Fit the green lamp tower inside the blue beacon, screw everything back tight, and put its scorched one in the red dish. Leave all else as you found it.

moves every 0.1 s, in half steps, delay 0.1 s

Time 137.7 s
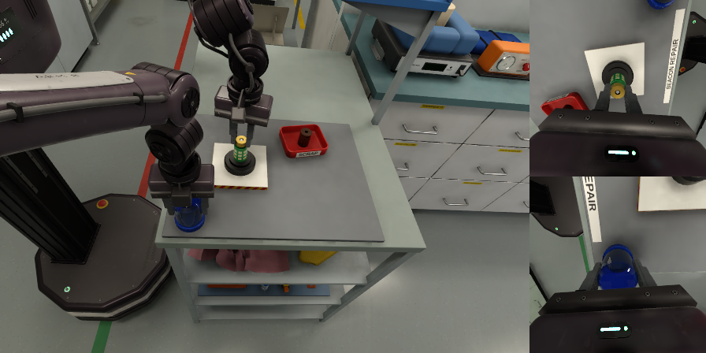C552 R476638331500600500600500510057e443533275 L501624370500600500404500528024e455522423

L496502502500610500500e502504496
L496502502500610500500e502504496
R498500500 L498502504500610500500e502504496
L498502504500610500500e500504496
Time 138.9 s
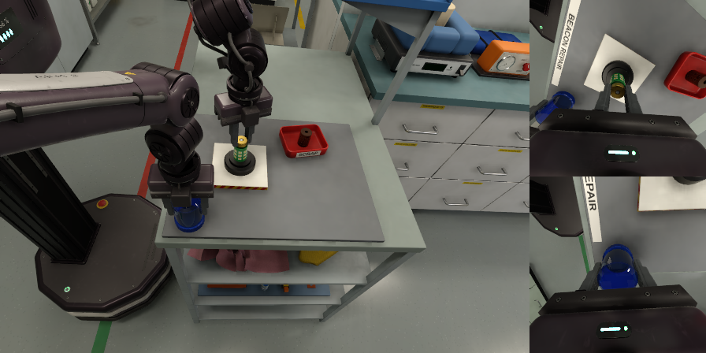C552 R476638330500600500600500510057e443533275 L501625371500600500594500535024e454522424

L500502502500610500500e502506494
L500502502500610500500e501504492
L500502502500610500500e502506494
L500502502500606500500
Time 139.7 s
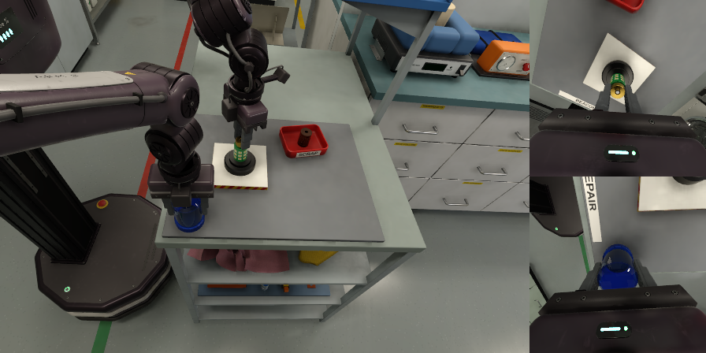C552 R476638330500600500600500510057e443533275 L501625371500600500547500412024e453519421

L498502502500502500500
L498500502500496500500
L496498502500474498500
L496498502500446498500
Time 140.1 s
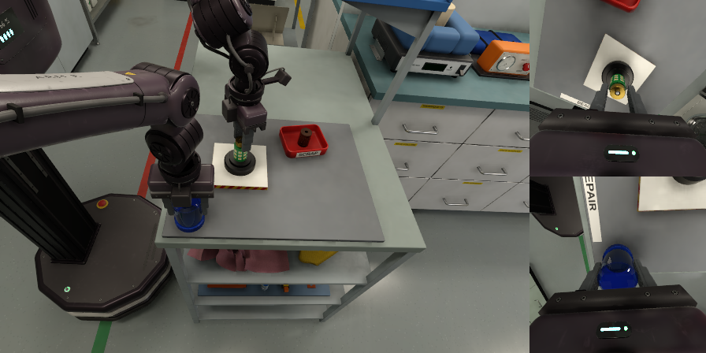C552 R476638330500600500600500510057e443533275 L501625371500600500548500412035e453519421

L498498502500418500500
L498498502500400500500
L496500502500392500500
L498500502500392500500
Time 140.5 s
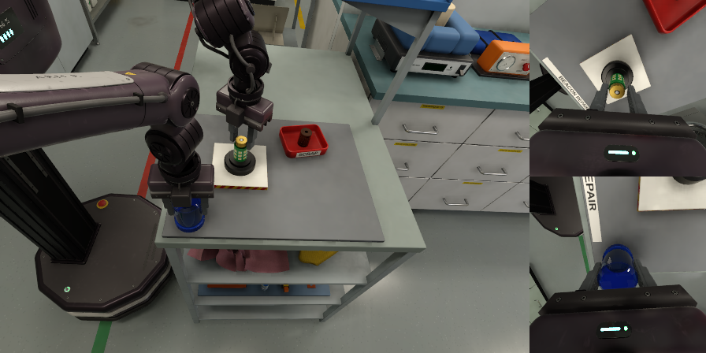C552 R476638330500600500600500510057e443533275 L501625371500600500592500460035e455523424

L498498502500392500500
L496498502500392498500
L496498502500392498500
L498498502498392500500
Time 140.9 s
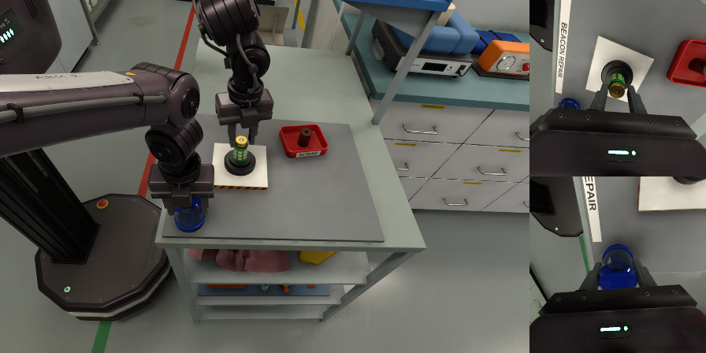C552 R476638330500600500600500510057e443533275 L501625371500600500591499541035e458529427

L498498502498392500500e504516502
L496500502500390500500e500502496
L496498500500392500500e499500492
L496498502500392500500e501506492
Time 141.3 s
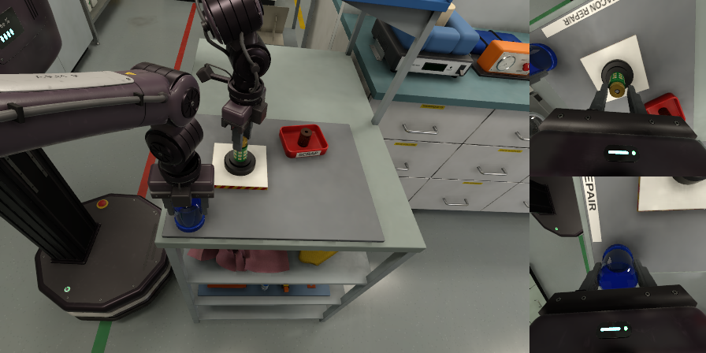C552 R476638330500600500600500510057e443533275 L501625371500600500531500595035e459533429

L498498502500392500500e502508494
L498500502500392500500e500502494
L496498502500392500500e500502494
L496498502500390500500e500502496
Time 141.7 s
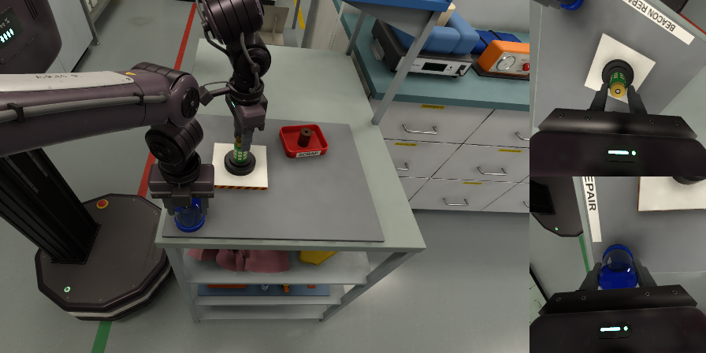C552 R476638330500600500600500510057e443533275 L501625371500600500451500587035e459533428

L496498502500390500500e502506494
L498498502500392500500e502506494
L498500502500392500500e500502494
L496500502500390500500e500502496
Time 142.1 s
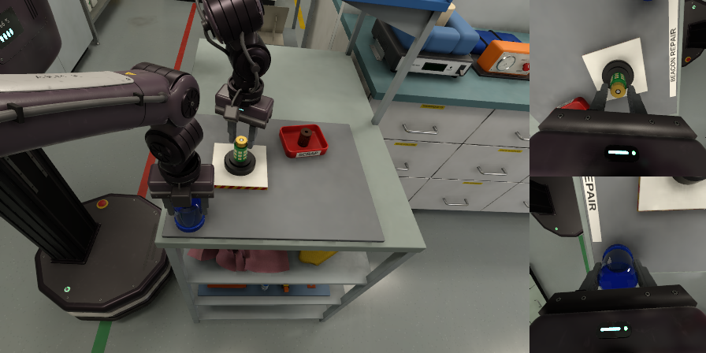C552 R476638330500600500600500510057e443533275 L501625371500600500402500522035e459533428

L496498500500392500500e500502496
L498498502500392500500e500502496
L498498502500392500500e500504496
L498498502500394500500e500502496
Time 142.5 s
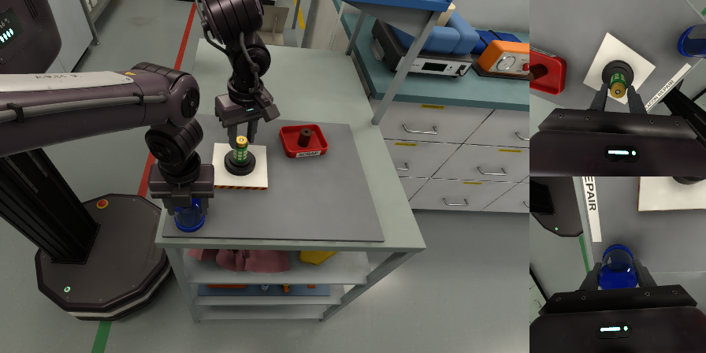C552 R476638330500600500600500510057e443533275 L501625371500600500418500443035e459533428

L498498502500410500500
L496498502500432500500
L496500502500462500500
hold
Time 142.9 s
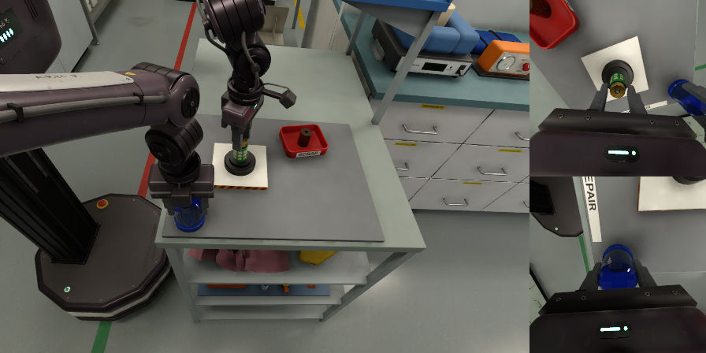C552 R476638330500600500600500510057e443533275 L501625370500600500466500406035e459535429

L496500502500498500500
hold
hold
L498498502500500500478
hold
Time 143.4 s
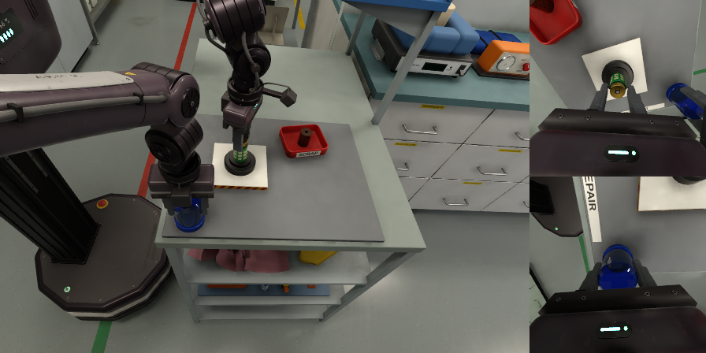C552 R476638330500600500600500510057e443533275 L501625371500600500468500405035e459535429

L496498502
hold
hold
hold
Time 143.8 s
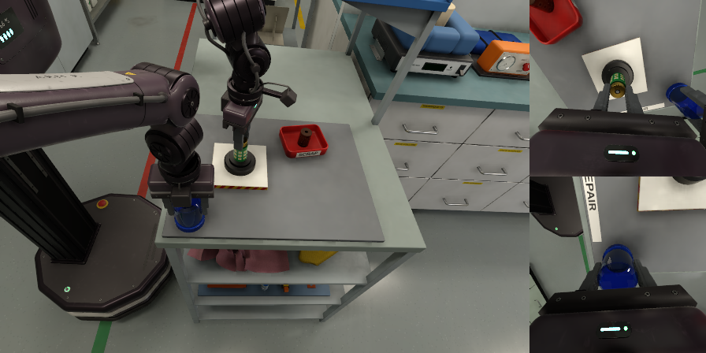C552 R476638330500600500600500510057e443533275 L501625371500600500468500405025e459535429

L498498502498506500500
L498498502498528500500
L498498502500554500500e495484490
L498498502500580498500
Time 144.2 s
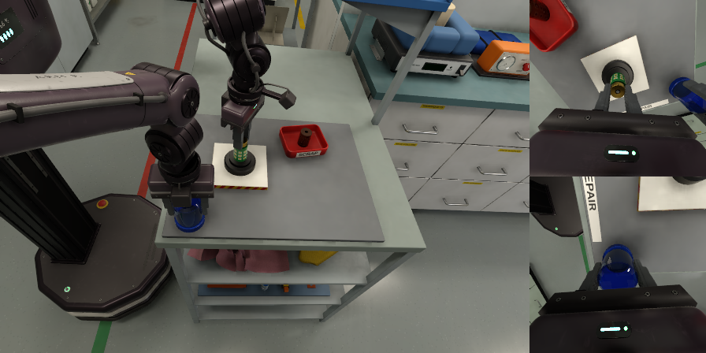C552 R476638330500600500600500510057e443533275 L501625371500600500454500411024e459535429

L498498502500600498500
L498498502500608500500e491474485
L498498502500608500500
L498498502500608500500
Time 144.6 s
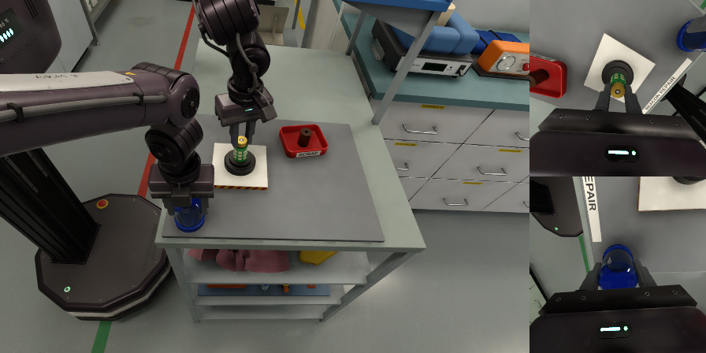C552 R476638330500600500600500510057e443533275 L501625371500600500406500467024e457529427

L498498502500610500500e489474479
L498498502500608500500
L498498502500608500500e495492486
L498498502500608500500e500502494
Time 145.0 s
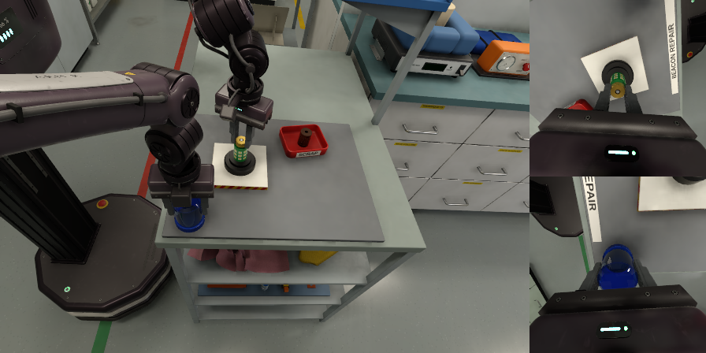C552 R476638330500600500600500510057e443533275 L501625371500600500412500547024e455523424

L498498502500608500500e500502496
L498498502500610500500e500502494
L498498502500610500500e502506496
L498498502500608500500e500502496
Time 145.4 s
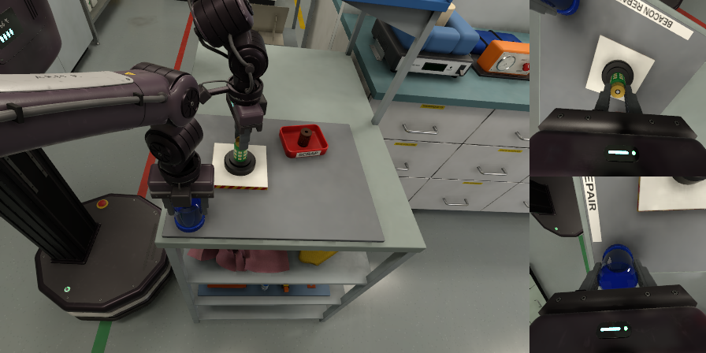C552 R476638330500600500600500510057e443533275 L501625371500600500476500597024e455522423

L498498502500608500500e500502494
L498498502500608500500e502504494
L498498502500608500500e502504496
L498498502500608500500e502506496
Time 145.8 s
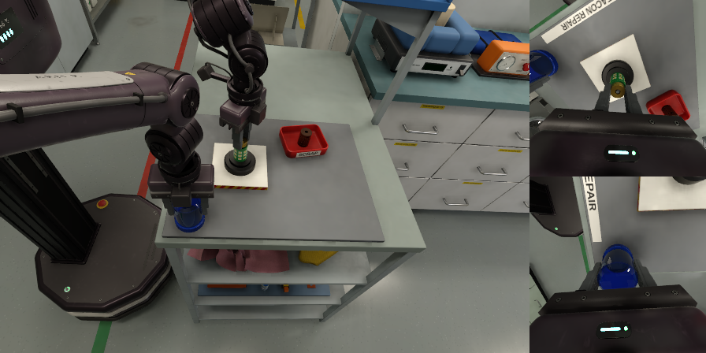C552 R476638330500600500600500510057e443533275 L501625371500600500555500583024e455522424

L498498502500610500500e502506494
L498498502500610500500e499502492
L498498502500608500500e499502492
L498498502500608500500e502504494
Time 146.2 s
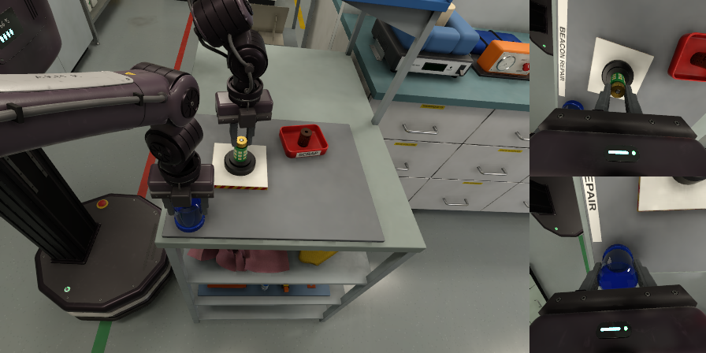C552 R476638330500600500600500510057e443533275 L501625371500600500599500515024e454522423

L498498502500610500500e502504494
L498498502500610500500e502506496
L498498502500606500500
L498498502500590500500
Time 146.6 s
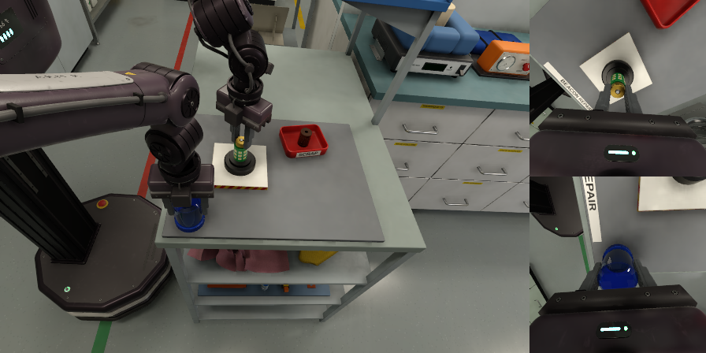C552 R476638330500600500600500510057e443533275 L501625371500600500577500437024e454522424

L498498502500568500511
L498498502500538500500
hold
hold
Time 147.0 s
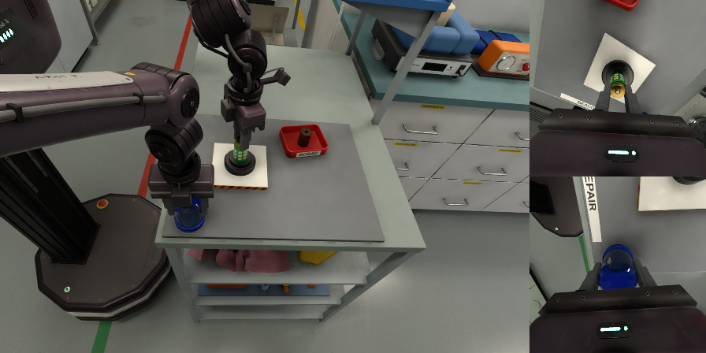C552 R476638330500600500600500510057e443533275 L501625371500600500544500410024e453519421

hold
hold
L496500502500496500500
L496500502500472500500
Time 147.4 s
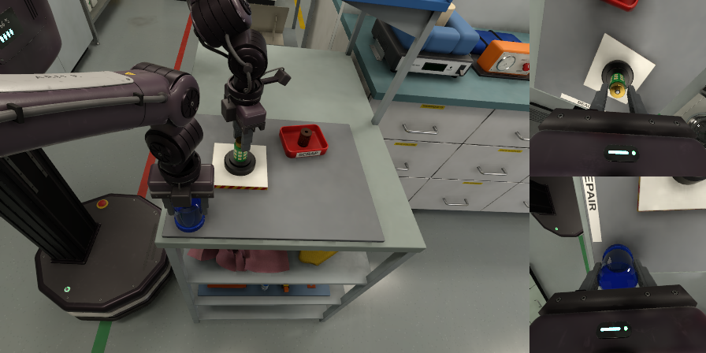C552 R476638330500600500600500510057e443533275 L501625371500600500545500411035e453519421

L498498502500444500500
L498498502500420500500
L498500502500400500500
L496500502500392500500
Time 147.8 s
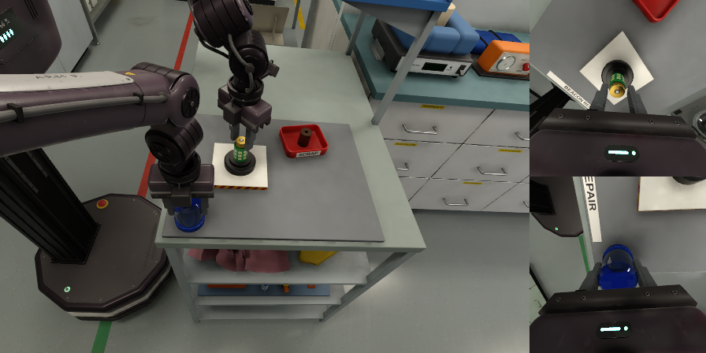C552 R476638330500600500600500510057e443533275 L501625371500600500581500442035e454521423

L496498502500392498500
L498498502500392498500
L498500502500392500500
L498500502500392500500
